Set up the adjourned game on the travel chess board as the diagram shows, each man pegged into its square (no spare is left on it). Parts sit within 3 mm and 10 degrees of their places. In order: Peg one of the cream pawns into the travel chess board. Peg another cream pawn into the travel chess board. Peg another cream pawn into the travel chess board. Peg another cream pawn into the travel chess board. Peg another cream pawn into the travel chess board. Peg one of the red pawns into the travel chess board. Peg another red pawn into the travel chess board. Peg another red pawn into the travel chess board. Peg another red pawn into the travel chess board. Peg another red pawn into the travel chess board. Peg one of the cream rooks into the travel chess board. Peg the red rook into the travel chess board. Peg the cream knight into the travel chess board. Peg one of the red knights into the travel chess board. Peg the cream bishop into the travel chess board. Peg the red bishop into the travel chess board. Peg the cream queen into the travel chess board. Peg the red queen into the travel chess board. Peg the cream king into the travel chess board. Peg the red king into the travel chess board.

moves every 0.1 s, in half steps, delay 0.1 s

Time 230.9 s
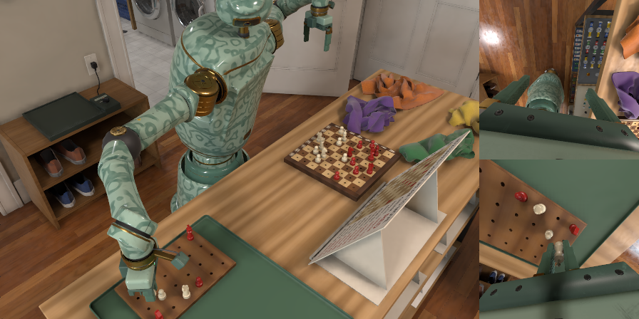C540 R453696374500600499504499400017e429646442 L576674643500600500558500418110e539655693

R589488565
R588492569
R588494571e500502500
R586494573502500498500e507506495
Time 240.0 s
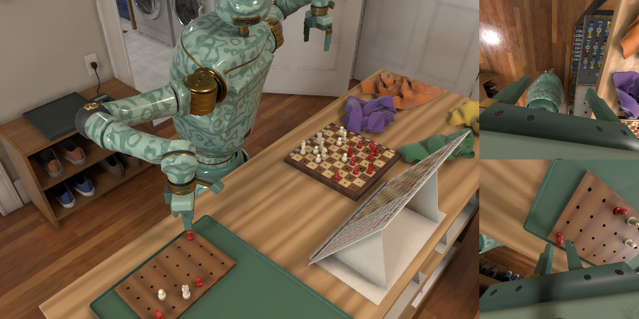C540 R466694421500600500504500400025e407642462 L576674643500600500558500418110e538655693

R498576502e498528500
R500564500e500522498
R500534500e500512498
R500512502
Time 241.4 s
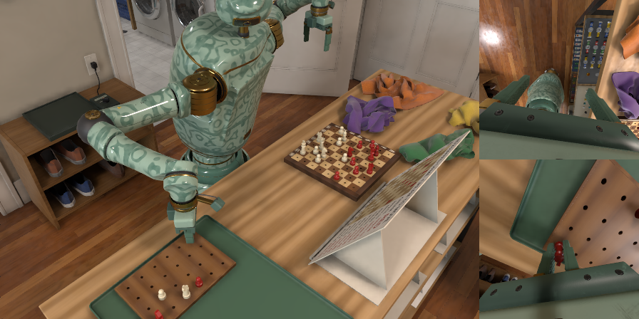C540 R466708421500600500504500400016e407646462 L576674643500600500558500418110e538655693

R504474502
R527470511
R556474523
R581480532e538496454
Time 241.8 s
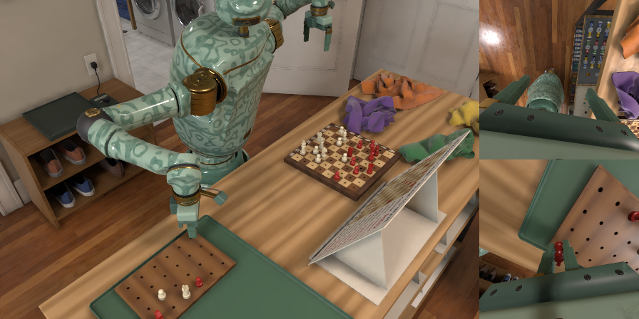C540 R470703422500600500504500400016e408645461 L576674643500600500558500418110e538655693

R596484538e549506444
R602484541
R603486543
R603488543
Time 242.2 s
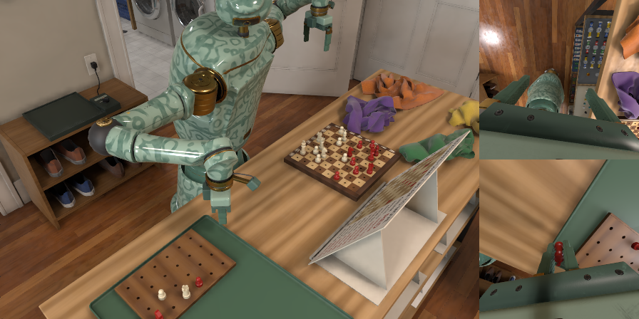C540 R491699431499600500504500400016e419645449 L576674643500600500558500418110e538655693

R602488541
R604490541
R604490541
R604492541
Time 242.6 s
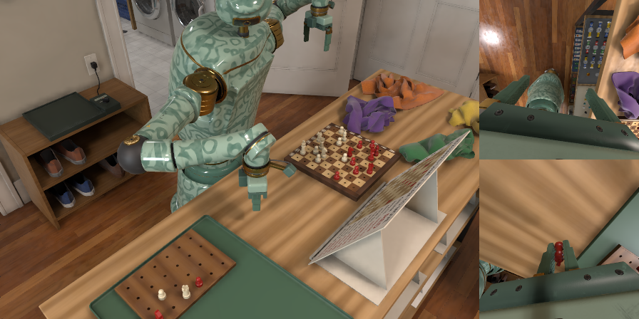C540 R516697441499600500504500400016e445651435 L576674643500600500558500418110e538655693

R604492541
R604492541e619512482
R602494541e616504492
R602496541498500498500
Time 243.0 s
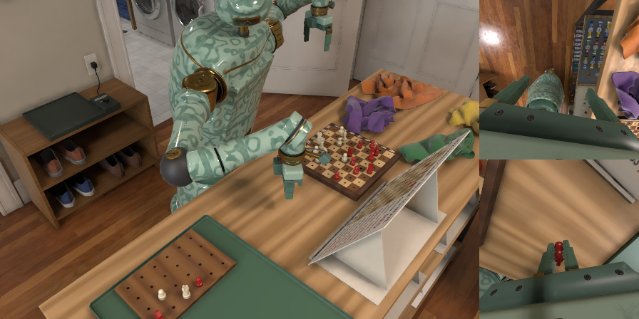C540 R536695449499600501504501400016e465654431 L576674643500600500558500418110e538655693

R602498541
R602498541
R602498541
R604500541
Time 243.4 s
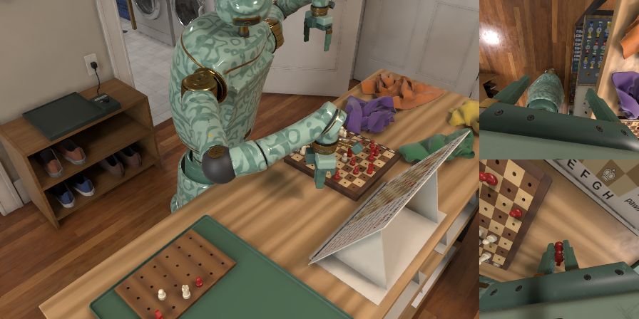C540 R558695459499600500504500400016e489655433 L576674643500600500558500418110e538655693

R604500539
R596502536
R587504533
R569502525498500498500
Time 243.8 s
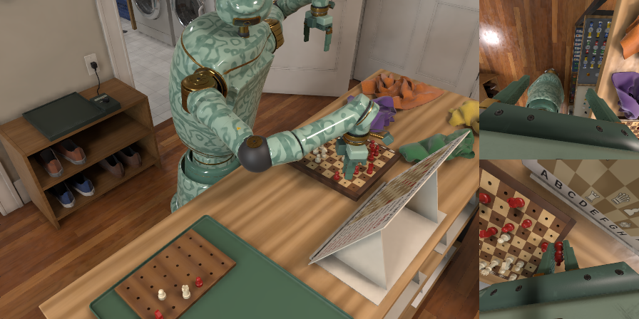C540 R582696469499600501504501400016e515654445 L576674643500600500558500418110e539655693

R550500516
R525500507
hold
hold
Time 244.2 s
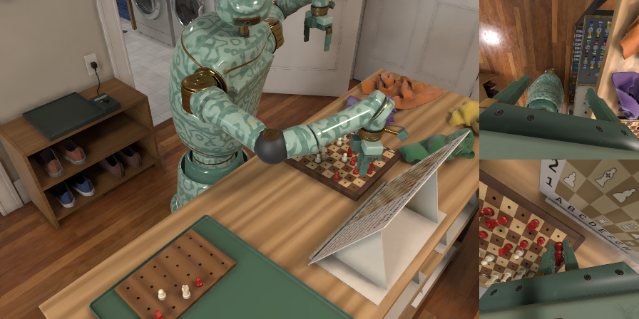C540 R589696472499600500504500400016e521654450 L576674643500600500558500418110e538655693

hold
hold
hold
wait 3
R502524502e501528504
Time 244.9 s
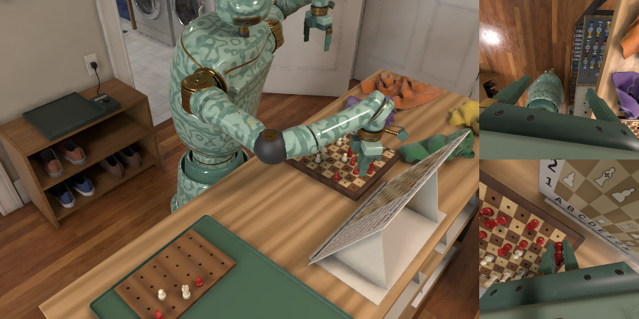C540 R588696471500600500504500400016e521654450 L576674643500600500558500418110e538655693

R503548504e503540506
R501546504
R500526502
R498518500
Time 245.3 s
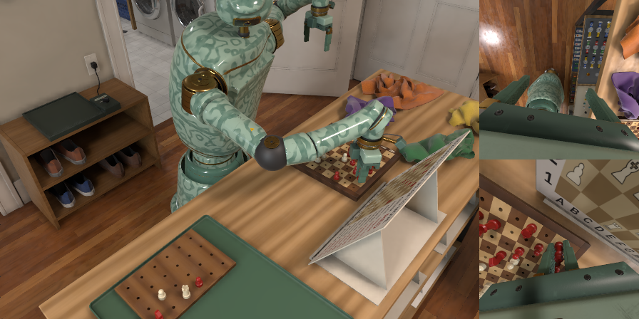C540 R589704472499600500504500400016e521660451 L576674643500600500558500418110e538655693

R498518500
R498512500
hold
hold
R498502500500500500500
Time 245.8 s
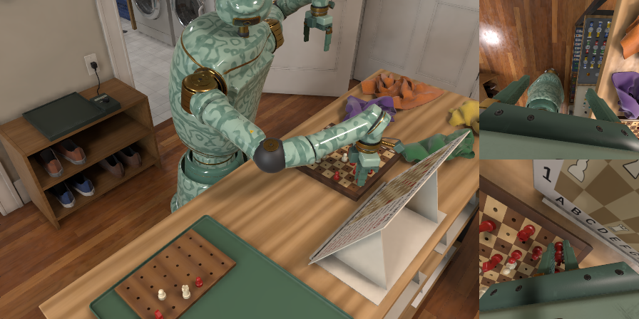C540 R589707472500600500504500400016e521662451 L576674643500600500558500418110e538655693

R500502500500500500510
R500502500500500500508
R498498500
R498482500
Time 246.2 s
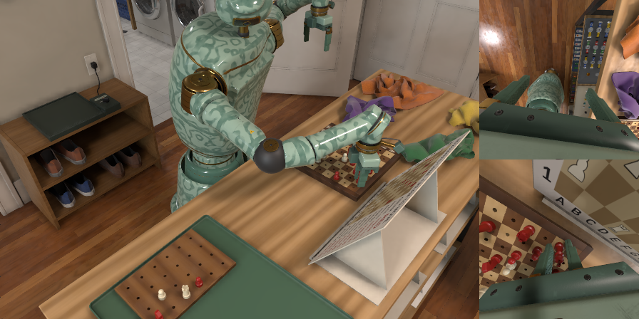C540 R589707472500600500504500400024e521662451 L576674643500600500558500418110e538655693

R498462500
R500434500
R498412502500500500516
R487404506
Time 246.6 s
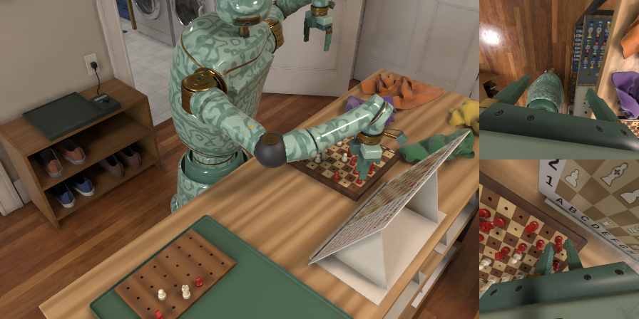C540 R589697472500600500504500400024e521657450 L576674643500600500558500418110e538655693

R470408512
R447422522
R430438532
R425456535e461464477
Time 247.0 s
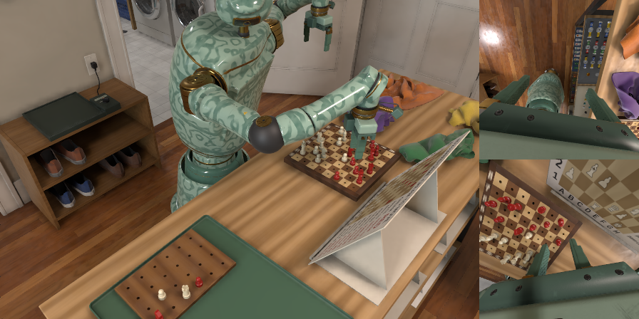C540 R581679475501600500504500400040e518643448 L576674643500600500558500418110e538655693

R432472532e466476482
R457486519
R483496506
hold
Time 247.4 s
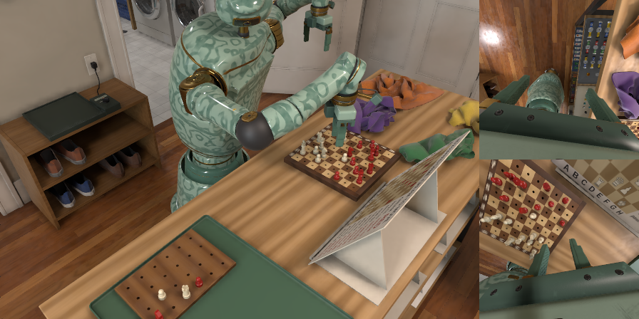C540 R569673480501600500504500400040e510637443 L576674643500600500558500418110e538655693

hold
R500500502500500502500
hold
hold
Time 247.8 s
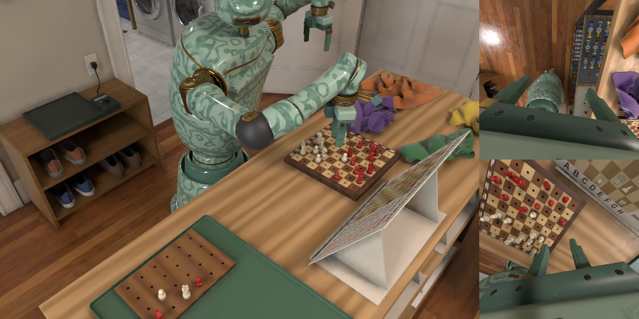C540 R570673481500600500504500400040e511637443 L576674643500600500558500418110e538655693

hold
R498498500
hold
hold
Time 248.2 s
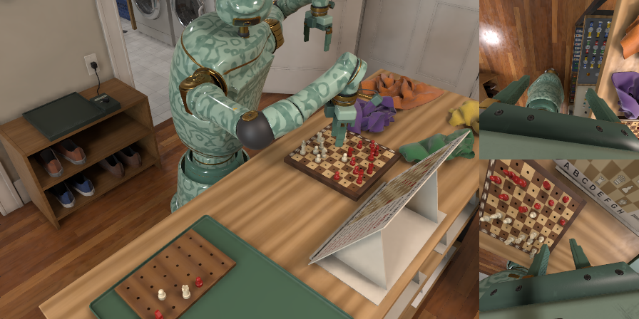C540 R569673481500600500504500400040e511637444 L576674643500600500558500418110e538655693

hold
hold
hold
hold
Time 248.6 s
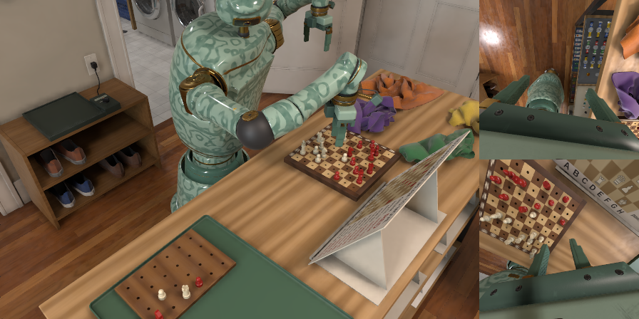C540 R569673481500600500504500400040e511637443 L576674643500600500558500418110e538655693

done
